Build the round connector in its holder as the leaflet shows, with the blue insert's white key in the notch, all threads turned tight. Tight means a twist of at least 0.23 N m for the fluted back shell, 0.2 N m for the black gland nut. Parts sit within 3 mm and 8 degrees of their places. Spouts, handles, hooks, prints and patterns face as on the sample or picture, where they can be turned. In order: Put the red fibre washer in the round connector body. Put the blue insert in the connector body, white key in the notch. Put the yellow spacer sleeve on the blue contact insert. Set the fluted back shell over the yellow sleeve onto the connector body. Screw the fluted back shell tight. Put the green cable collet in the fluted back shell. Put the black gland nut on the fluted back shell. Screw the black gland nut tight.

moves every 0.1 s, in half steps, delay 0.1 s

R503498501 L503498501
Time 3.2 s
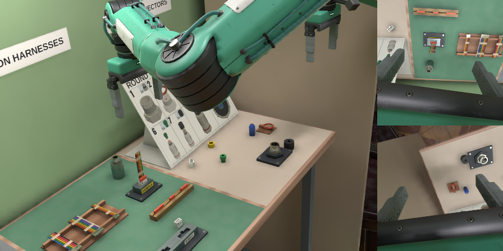C528 R584614556500600500430500428110e669592573 L461613495501600500430500429110e498561409

B502504497
B506513490
R501500497 B511526481
L496502496 B516537473
B520546466
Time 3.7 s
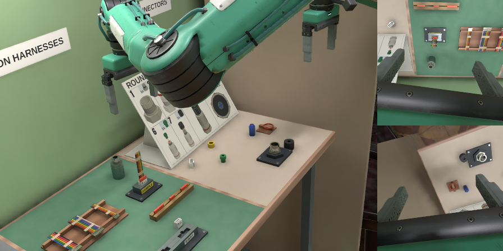C528 R581614555500600500427500431110e666592569 L456612499500600499427500432110e491561411

R493498495 B523552462
B525555460
B524553460
B522548463
B518541469
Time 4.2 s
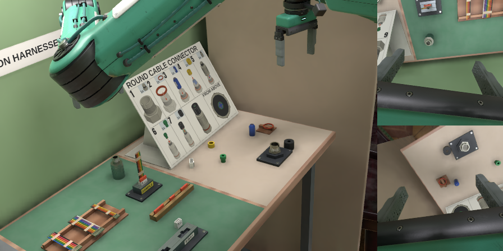C528 R564614551501600500418500443110e652592553 L432613514501600500418501443110e456561422

B514532476
B509520485
hold
hold
hold
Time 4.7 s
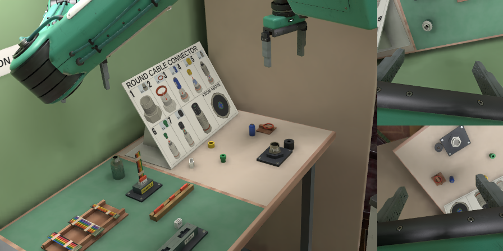C528 R557614551501600500415500448110e645592546 L423613522501600499415500448110e438561430

hold
hold
hold
hold
hold
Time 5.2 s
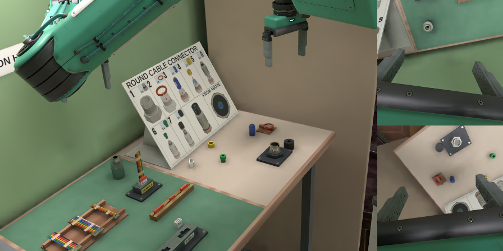C528 R557614551500600500415500448110e644592546 L424613522501600499415500448110e438561430

hold
R503510505500500500460e504490516
R496526515500498500460e510478533
R493544526500498500460e515470544
R493558535500498500471e513476534
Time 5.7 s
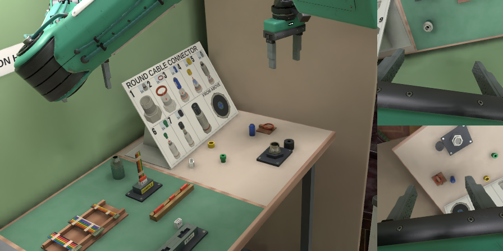C528 R557618553501600500415500447070e645590550 L424613522501600499415500448110e438561430

R492570542501496502500e505490513
R491580545e498500501
R489584546501498502500e490502498
R488586547500496500500
R488586547
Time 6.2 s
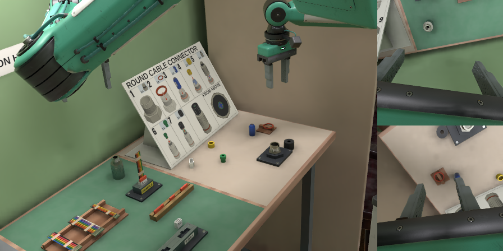C528 R554640565501600500417501445049e646587554 L424613522501600499415500448110e438561430

R489586546501498502500e473514487
R489582541501496502500e470514486
R493574535501496502500
R495562525501496502500
R497552517
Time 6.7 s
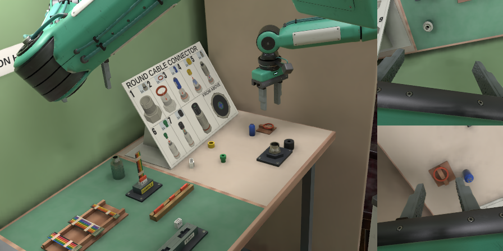C528 R551662576501600499419500442049e639590551 L424613522501600499415500448110e438561430

R497536508501498502500
R499524503
hold
R504502498
hold
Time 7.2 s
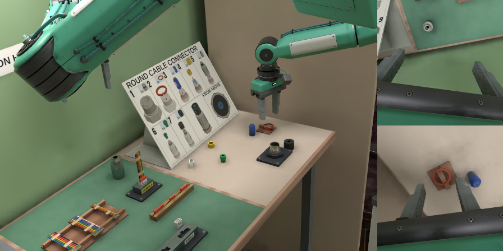C528 R550670578500600500419500441049e636591550 L424613522501600499415500448110e438561430

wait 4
R502496499
hold
hold
hold
R502514499
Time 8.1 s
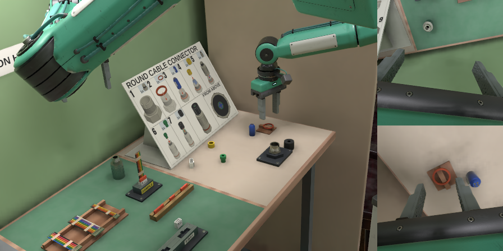C528 R550670578500600500419500441049e636591550 L424613522501600499415500448110e438561430

R499530498
R499536498
R499534498
R502526499
R502516499
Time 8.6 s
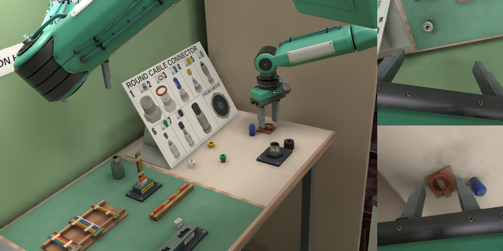C528 R549678578500600500419500441049e633592548 L424613522501600499415500448110e438561430

R502508499
hold
hold
R504500498500500500483
hold
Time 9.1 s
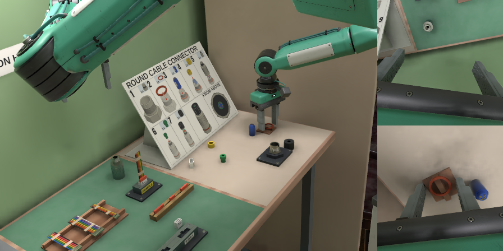C528 R549680578500600500419500441049e631593548 L424613522501600499415500448110e438561430

R502498499
hold
R503496501
R503482501
R503466496
R503452479
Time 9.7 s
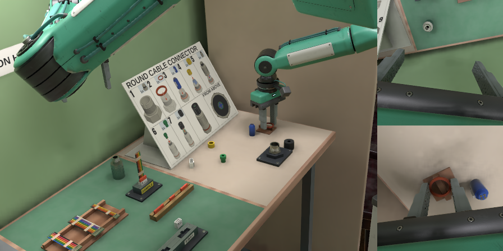C528 R549679578500600500419500441034e632592548 L424613522501600499415500448110e438561430

R501442457
R499446431
R499458409e518510482
R498470398
R499478395
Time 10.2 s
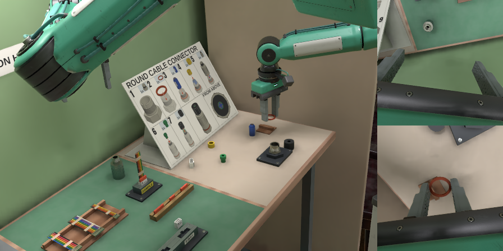C528 R549665564500600500419500441034e639593546 L424613522501600499415500448110e438561430

R498488403
R497500414
R501516435
R502526459
R501528479
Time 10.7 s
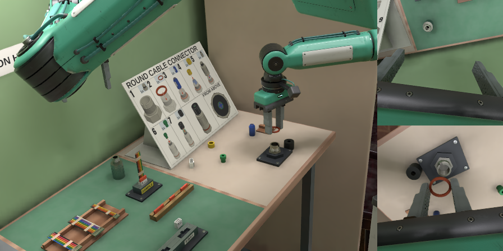C528 R548664540500600500419500441034e640598536 L424613522501600499415500448110e438561430

R504524494
R504514500
hold
R502498499
hold
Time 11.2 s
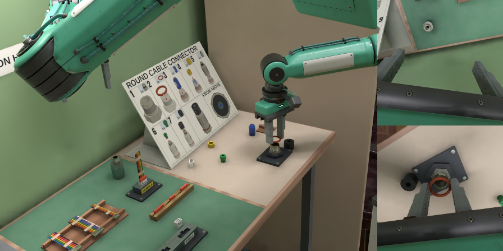C528 R548669537500600500419500441034e640599534 L424613522501600499415500448110e438561430

R502500499
R502506499
R502512499
R502514499
R502510499
R502508499
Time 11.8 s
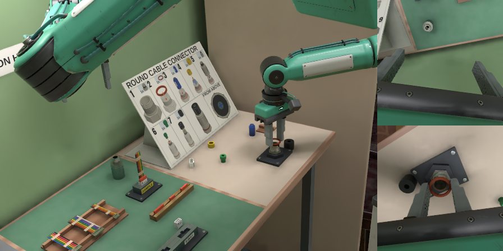C528 R548671537500600500419500441034e639599533 L424613522501600499415500448110e438561430

R502506499
R502504499
R502504499
hold
hold
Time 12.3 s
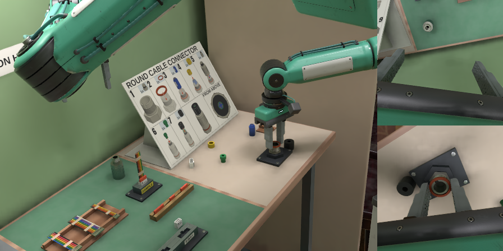C528 R547673537500600500419500441034e639600533 L424613522501600499415500448110e438561430

hold
R502504499 L516502505500484500460
R502512499 L530510511500470500460
R504516500 L548518520500466500460
R504514500 L565522527500464500460
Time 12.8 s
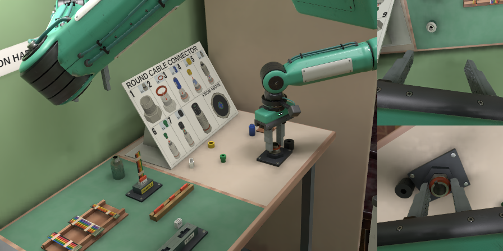C528 R547675537500600500419500441034e638600532 L428615524501600499423500436072e440563431

R502510499 L581528535500464500472
R502506499 L589532538500464500500
R503504501 L593534538500464500500
R503502501500500500511 L594534540500466500500
L592534541500466500500
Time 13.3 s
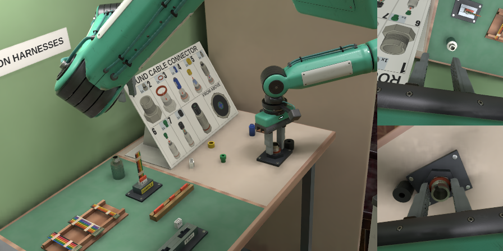C528 R548678537500600500419500441034e638600532 L451624534501600499449500414036e449574440

L591534539500464500500
L591534539501464502500
R502496499 L591534539501466502500e557534545
R502484499e501496511 L591534539500466500500e559530546
R502470499503500501500 L591534539500464500500e564530546
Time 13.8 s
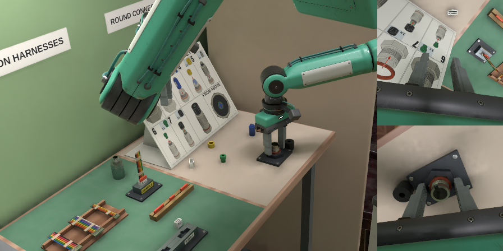C528 R548677537500600500419500441045e638600532 L475634545500600499481499402036e464586451

R503456496506500504500 L591534539500464500500
R507448487508500507500 L591534539500466500500
R517446471514502511500 L593532538503466501500
R528448454520504512500 L593532538503464501500
R538452438521504514500 L591534537500464500500
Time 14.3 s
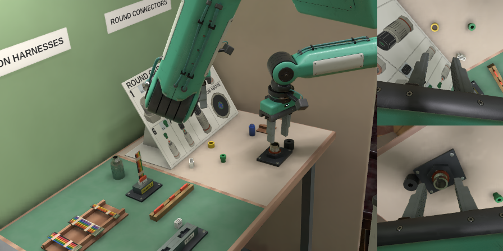C528 R550665533494599509419500442045e644599532 L500644556500600499515499401036e484593463

R543456429522504516500 L589534538500466500500e572506544
R547460425522504513500 L589536538500466500500e569500544
R547462425522504513500 L586536537503464501500
R543466429522502513500e551492459 L582538535503464501500
R539470435522502513500e544492462 L573540530500466500500
